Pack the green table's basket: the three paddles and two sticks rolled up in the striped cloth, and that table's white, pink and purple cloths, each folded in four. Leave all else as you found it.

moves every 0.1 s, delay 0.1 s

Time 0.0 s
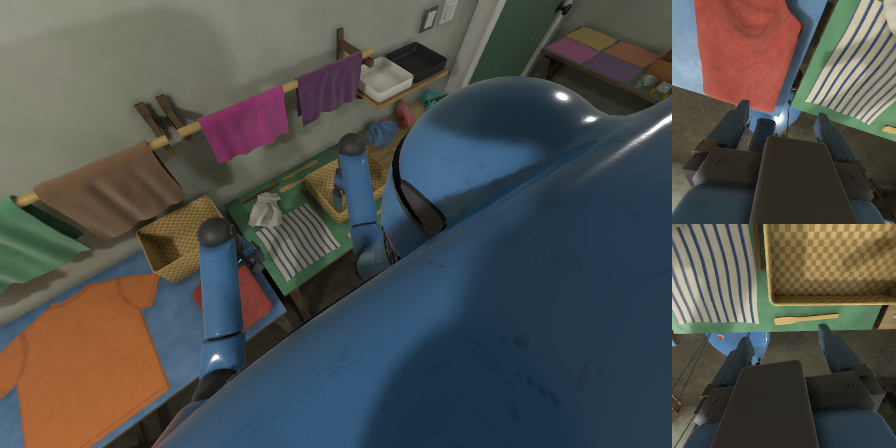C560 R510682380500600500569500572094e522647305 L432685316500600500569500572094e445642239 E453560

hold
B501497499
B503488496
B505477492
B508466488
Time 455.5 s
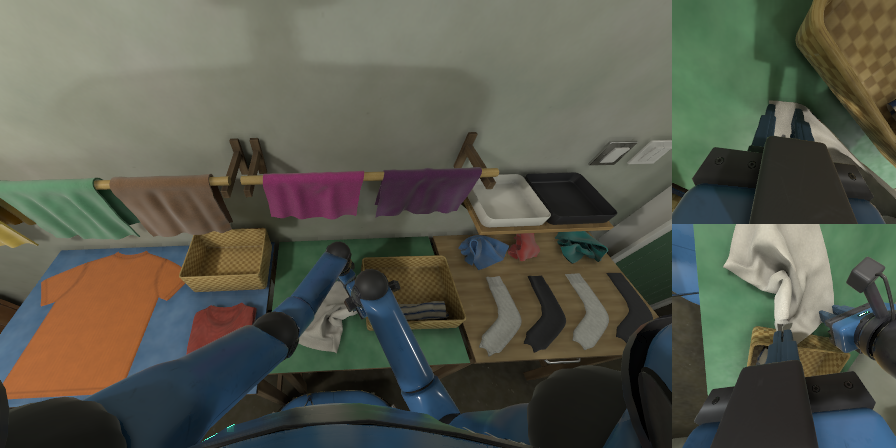C552 R514693321492598517455481587002e552654241 L507724356510599508560500420025e467638285 E497552

L500504499499500500495
L500503498
L500503497500500500496
hold
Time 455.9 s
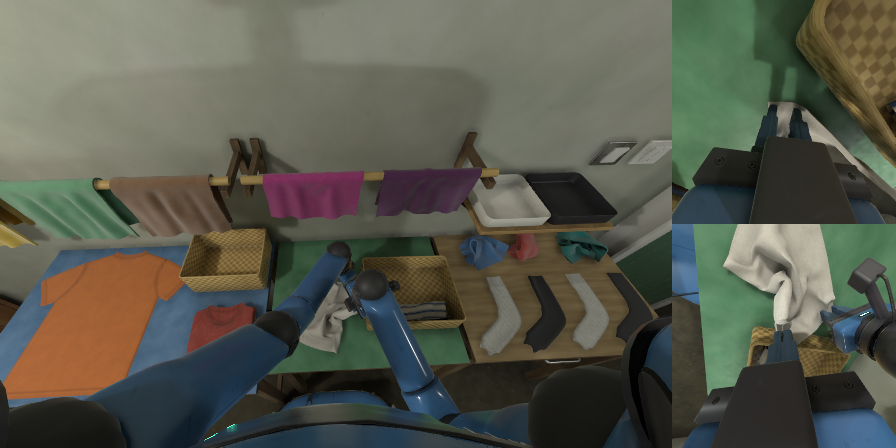C552 R514694321492598517455481587002e552654241 L507724356510599507560500420020e467637285 E497552

L500504498499500500495
L500504497
L500504497500500499497
L501504497
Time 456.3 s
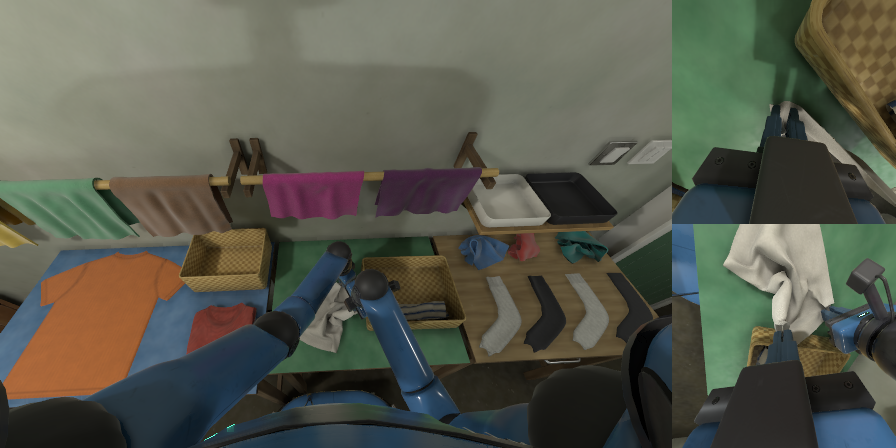C552 R514693321492598517455481587002e552654241 L507724355510599507560500420012e467638285 E497552

L501504497499500500497
hold
L500503497
hold
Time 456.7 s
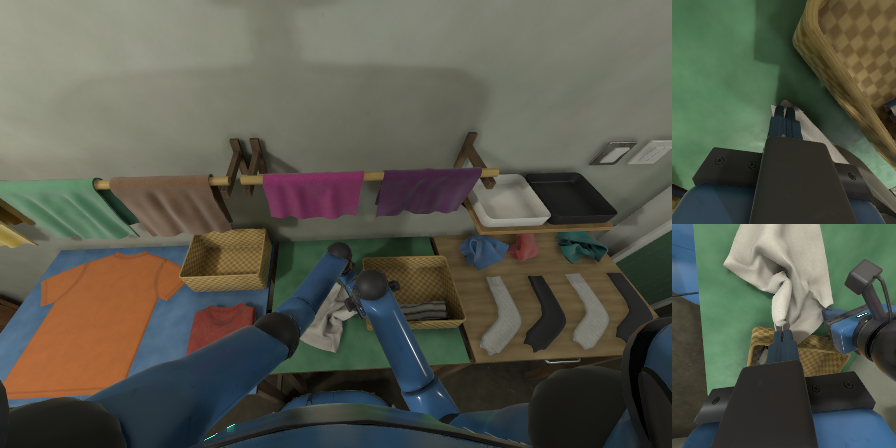C552 R514693321492598517455481587002e552654241 L508724355510599507560500420003e467638285 E497552

L500504497
hold
hold
hold
hold
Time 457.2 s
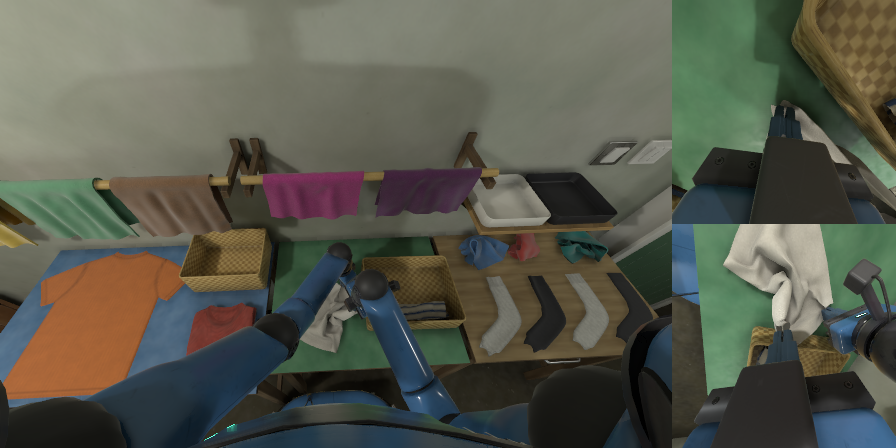C552 R514693321492598517455481587002e552654241 L508724355510599507560500420003e467638284 E497552

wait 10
L500503498
hold
L500504498
hold
hold
hold
hold
hold
L500503498
hold
L500504498
hold
hold
hold
L500503498
hold
L500504498
hold
hold
hold
hold
L500503498
hold
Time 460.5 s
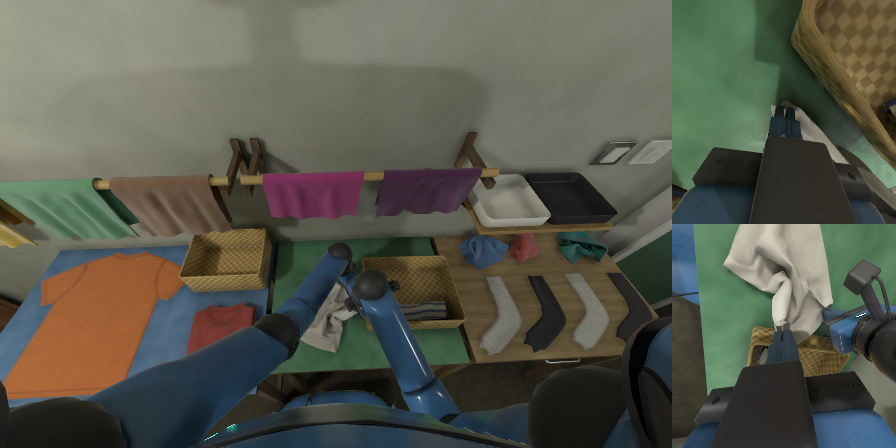C552 R514693321492598517455481587002e552654241 L508724355510599507560500420003e467638284 E497552

L500504498
hold
hold
hold
hold
L500503498
hold
L500504498
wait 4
L500503498
hold
L500504498
